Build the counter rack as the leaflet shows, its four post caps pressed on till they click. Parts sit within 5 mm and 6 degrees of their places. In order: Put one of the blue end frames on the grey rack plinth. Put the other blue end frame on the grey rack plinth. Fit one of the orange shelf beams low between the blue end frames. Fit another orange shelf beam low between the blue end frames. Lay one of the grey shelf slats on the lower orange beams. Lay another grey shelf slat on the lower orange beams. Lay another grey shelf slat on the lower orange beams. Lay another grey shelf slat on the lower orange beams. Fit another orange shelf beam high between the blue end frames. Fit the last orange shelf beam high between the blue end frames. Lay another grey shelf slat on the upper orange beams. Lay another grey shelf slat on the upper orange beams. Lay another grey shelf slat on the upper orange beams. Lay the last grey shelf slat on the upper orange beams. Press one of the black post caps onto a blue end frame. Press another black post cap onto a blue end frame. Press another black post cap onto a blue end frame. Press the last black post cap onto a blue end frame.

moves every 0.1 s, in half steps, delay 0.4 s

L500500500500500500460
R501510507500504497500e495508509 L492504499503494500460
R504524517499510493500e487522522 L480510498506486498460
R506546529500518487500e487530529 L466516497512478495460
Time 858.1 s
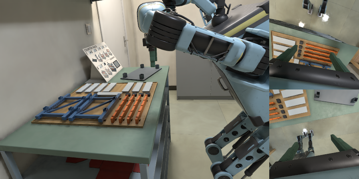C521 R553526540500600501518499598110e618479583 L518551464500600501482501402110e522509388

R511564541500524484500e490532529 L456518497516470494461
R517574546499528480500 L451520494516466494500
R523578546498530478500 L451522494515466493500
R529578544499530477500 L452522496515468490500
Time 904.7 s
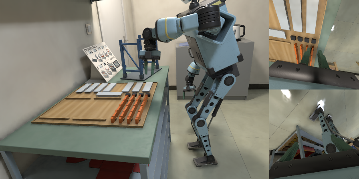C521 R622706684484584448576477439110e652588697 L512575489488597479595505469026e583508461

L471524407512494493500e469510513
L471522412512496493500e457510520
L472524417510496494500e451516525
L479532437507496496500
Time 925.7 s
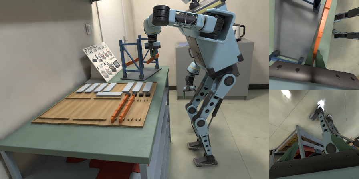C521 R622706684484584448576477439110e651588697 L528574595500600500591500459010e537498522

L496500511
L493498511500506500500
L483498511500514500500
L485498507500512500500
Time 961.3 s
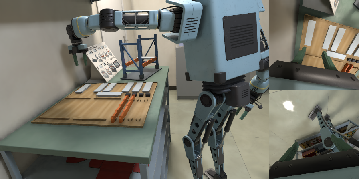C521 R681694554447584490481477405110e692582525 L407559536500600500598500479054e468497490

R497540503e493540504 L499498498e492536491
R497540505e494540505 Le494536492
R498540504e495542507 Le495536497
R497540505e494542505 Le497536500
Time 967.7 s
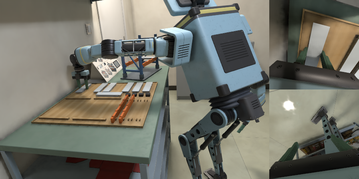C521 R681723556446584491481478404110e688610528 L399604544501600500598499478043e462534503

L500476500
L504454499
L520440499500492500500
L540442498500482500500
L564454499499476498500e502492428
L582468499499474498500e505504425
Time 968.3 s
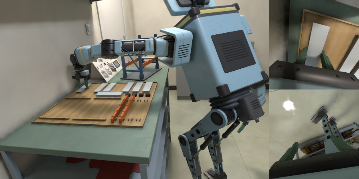C521 R681723556446584491481478404110e688610528 L399602544501600500598499479043e462533503

L590476498500474500500
L595478499500472500500
L596476503499472498500
L594474513500472497500
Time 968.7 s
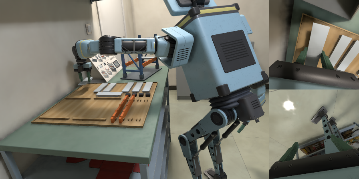C521 R681723556446584491481478404110e688610528 L410590544500600500600500492043e463529487

L577464530500472497500
L557454546499474498500
L528454552499478498500
L503466544499482498500e496466545
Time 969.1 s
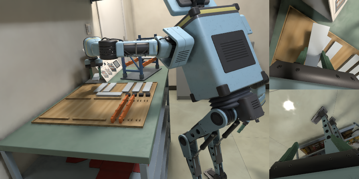C521 R681723556446584491481478404110e688610528 L430584545499600500599501513043e465531476

L493482526e499476527
L496492511e499494511
Le500502500
hold
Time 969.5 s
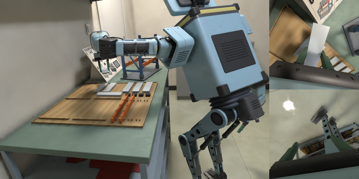C521 R681723556446584491481478404110e688610528 L440576553500600500596500530043e464528481

hold
L500500500500498500500
R500498500
R498492501e498494501 L500502500500500500500e502494499
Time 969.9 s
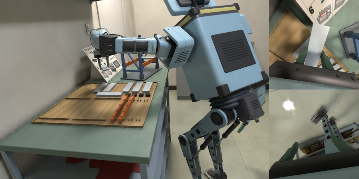C521 R680723556446584491481478404110e688610528 L439574556501600499594500533043e464525485

R497486503e498488501 Le502486499
R498480504e498482501 Le502480499
R498476501e500478500 L500502500e502478499
R498470501e500472500 L500502500e502472499
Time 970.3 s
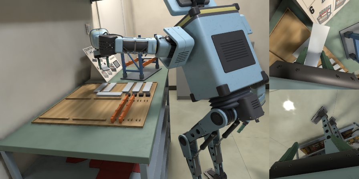C521 R681722556446584491481478404110e688609528 L439574556501600499594500534043e464524485

R500466500e500468500 Le503466500
R498464501e500464500 L500502500e504462502
R500462503501500502500e500462500 L499504498e503460503
R500458503e502460499 Le504460505
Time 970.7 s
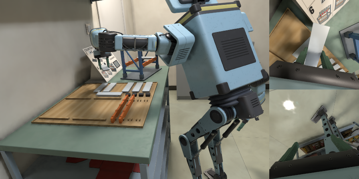C521 R680717557446584491481478404110e688604528 L439574557500600499594500534043e464519485

R498456501e502458496 Le505458506
R498458501e503460497 Le508456509
R500460500e503462497 Le507456512
R501462502e503462497 L501500502e510458512
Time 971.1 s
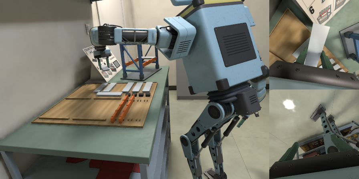C521 R680710557446584492481478404110e688598528 L439574556501600499594500534043e464513485

R502466499e503466497 Le512460514
R502470496e503470495 L500498500e510466512
R503474495e504476492 Le511476509
R502480493e505480491 L502498499e509482508
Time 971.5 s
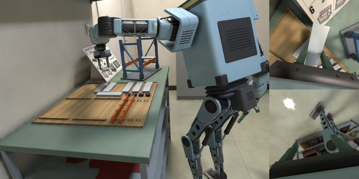C521 R679700558445583492481479404110e689587526 L439574556501600499594500534043e466501488

R502484493499500498500e504486492 L500498500e507486505
R505490493 L500496500e506492501
R503496495499500498500 Le502496499
hold
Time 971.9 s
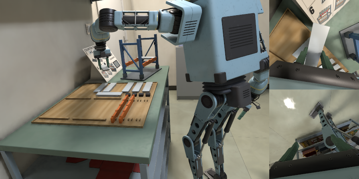C521 R680693557445583492481479404110e690582525 L439574556501600499594500534043e469495490

R498498501
hold
hold
L501468502500496500500e499498490
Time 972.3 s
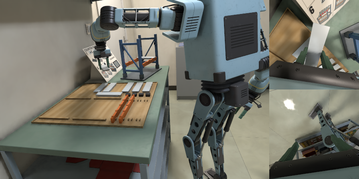C521 R681692555447584491481477404110e690581523 L439574556501600499594500534043e469494491

L501436502500490500500e500490484
L505410503500488503500
L511400507497486503500
L522398513497484503500
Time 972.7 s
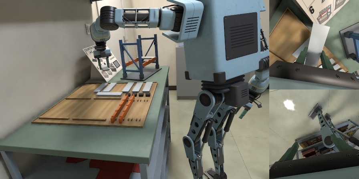C521 R681691555447584491481478404110e690581523 L439573556501600499594500534043e469494490

L531402521497484503500
L543410527497484503500
L554420536497486500500
L564432543498486501500e515456537
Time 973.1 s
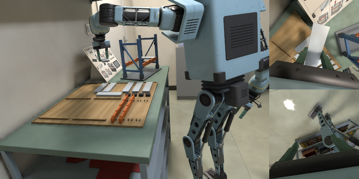C521 R681691556446584491481478404110e690581523 L441554558499600498590501543043e470488488

L571442548497484503500
L578452552497484503500
L582464554498484501500
L583470556498486501500
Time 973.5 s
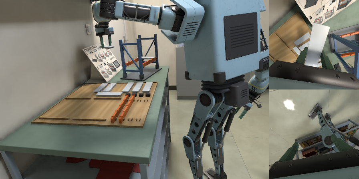C521 R681691556446584491481478404110e690581523 L451535565498600497584503553043e472480494

L583476556498486501500
L584490557498484504500
L584504557498484504500e534480563
L578530552498486501500e532492560
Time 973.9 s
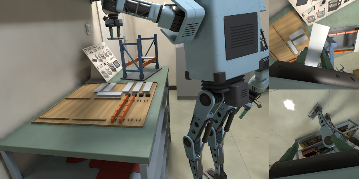C521 R681691556446584491481478404110e690581523 L468526576497600495577506563043e477473505

L567552546498486501500
L547576534500484503500
L529592522500484503500
L515600511500486503500
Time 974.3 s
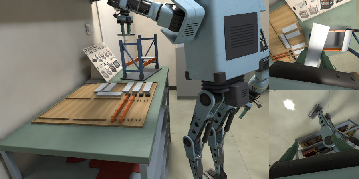C521 R681691556446584491481478404110e690580523 L486525589495600492569509572043e484470518

L507602505500486503500
L501602502500484503500
L499598498500486503500e500538518
L495582494500490503500e497530513
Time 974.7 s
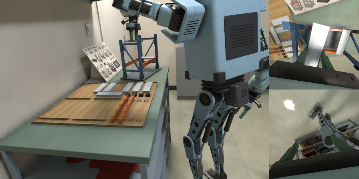C521 R681691556446584491481478404110e690580523 L495543596494599490560511579043e486477527

L494560490e494524502
L495532491
hold
hold
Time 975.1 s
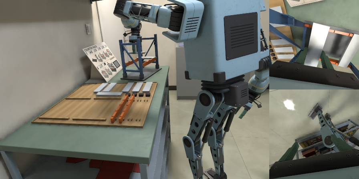C521 R681691556446584491481478404110e690581523 L495565596493599489551513585043e486485531

hold
hold
hold
hold
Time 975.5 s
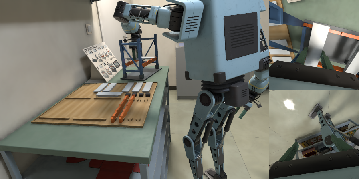C521 R680691556446584491481478404110e690581523 L495571594493599489550513585043e485487531

L500496500
hold
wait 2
L496504495
L495508491
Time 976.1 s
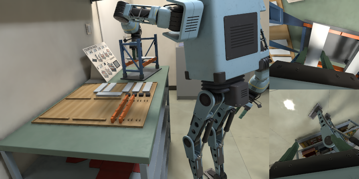C521 R680691556446584491481478404110e690581523 L495570594493599489550513585043e485487531

L494510487
L494510487
L495510488
L495510491
L496512495
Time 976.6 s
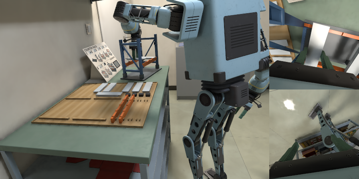C521 R680691556446584491481478404110e690581523 L494571593493599489550513585043e484487529

L499514498
L500516500
L500514500
L500508500
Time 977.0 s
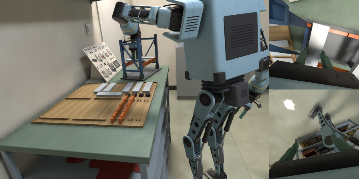C521 R680691556446584491481478404110e690581523 L493574591493599489550513585043e483488528

hold
hold
L500500500500500500510
L500500500500500500506
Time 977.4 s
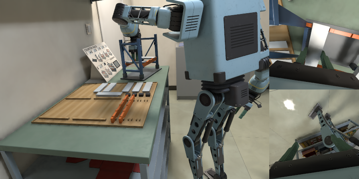C521 R680691556446584491481478404110e690581523 L493577590493599489550513585043e483490529

hold
hold
hold
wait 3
L504476505
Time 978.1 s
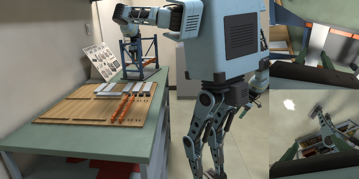C521 R680691556446584491481478404110e690581523 L493577591493599489550513585049e483490529

L506452510
L511440519
L514442523499502498505
L510426515496510498500
L504410505495520497500
L499398498495524497500e511452491
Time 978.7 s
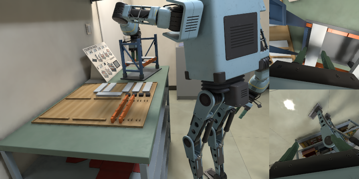C521 R680691556446584491481478404110e690581523 L493572592493599489550513585049e483488529

L495396494492524496500
L488398489492524496500
L476406481493524495500
L455420465495524497500
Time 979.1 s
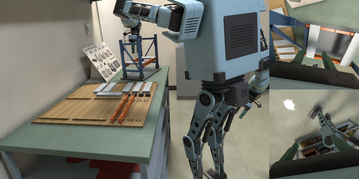C521 R680691556446584491481478404110e690581523 L495553595494599487559514580054e486478528

L436442449493524495500
L426474439493526495500
L421500436493526495500
L421520436492524496500e471514446
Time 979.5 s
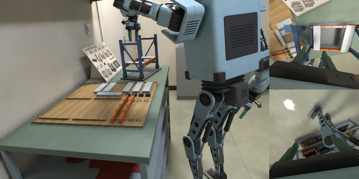C521 R681691556446584491481478404110e690580523 L491531591494598484573516567054e486471523

L422530438492524496500e473520449
L422536438493524495500e475524451
L422536438493524495500
L422540438493524495500
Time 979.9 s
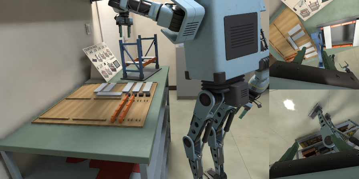C521 R680691556446584491481478404110e690580523 L477527580494598481584515553054e481472514

L423542439493524495500
L427550444495524494500
L432560447494524492500
L439568452493524495500
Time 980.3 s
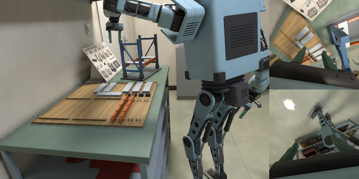C521 R680691556446584491481478404110e690581523 L458535564494597476593514533054e474479501

L446578457493524495500
L456588463495524494500
L466594471494524492500
L476598481494524492500
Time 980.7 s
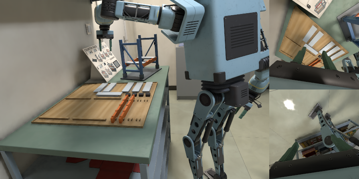C521 R680691556446584491481478404110e690581523 L443547552494596473598510515054e471486494

L485602489495524494500
L492602494495524494500
L498600494496522493500
L499584493498514494500
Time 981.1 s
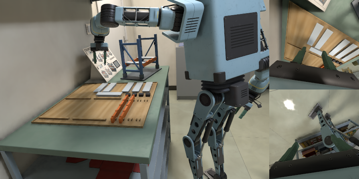C521 R680691556446584491481478404110e690581523 L434567544494595469600505497054e470495495

L498562488499506498500
L498534491
hold
hold
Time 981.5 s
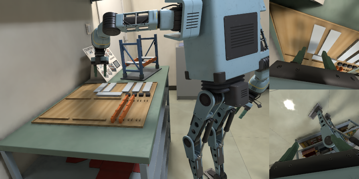C521 R680691556446584491481478404110e690581523 L432586542494594467598500481054e470503500

hold
L499506498
L498514494500502500500
L498518494e501514494
